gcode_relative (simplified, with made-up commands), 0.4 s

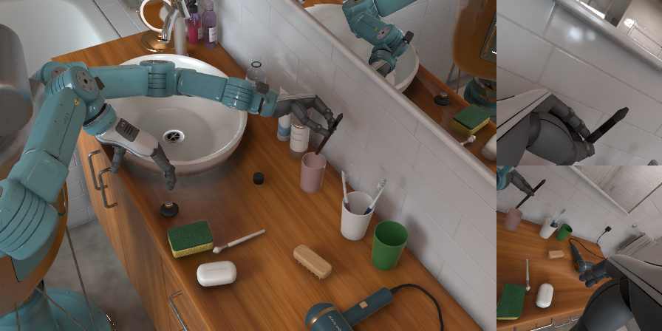R 408 39 294, 0 0 -100, 100 0 0, 96, tips 15 -12 123, 21 106 124, 4 106 125. L 720 372 202, 82 -47 -33, -50 -87 0, 6, tips 16 -36 125, 21 -56 125, 5 -57 125. Camera 820 -740 1190, -18 68 -71, 96 27 2

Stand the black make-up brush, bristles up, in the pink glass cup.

T2 G91 G1 X-3.5 Y-1.2 Z-42.9 A0.3 B-0.3 C0.1 S0.0
